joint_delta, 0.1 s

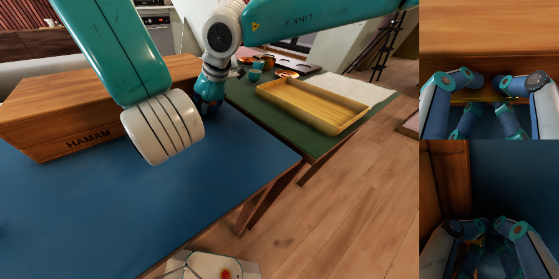R joints 79 9 -86 65 -112 55 83, 519 75 19, 28 24 -93, -96 12 -26, 0, tips 0 -7 122, 5 0 122, 0 6 123, -6 0 124. L joints 94 14 -127 111 -129 106 125, 427 202 67, 72 58 -39, 66 -39 64, 9, tips 0 14 120, 16 0 121, 0 -8 124, -8 0 124. Torso joints 419. Base. Head 8 45. Camera 158 11 253, 70 10 -71, 14 -99 0

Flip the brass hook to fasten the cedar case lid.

R509504504516500509509500t500529472i462500455m500461454r542500450 L499506502504498489503491t500488493i473500484m500528478r530500476 B500500500
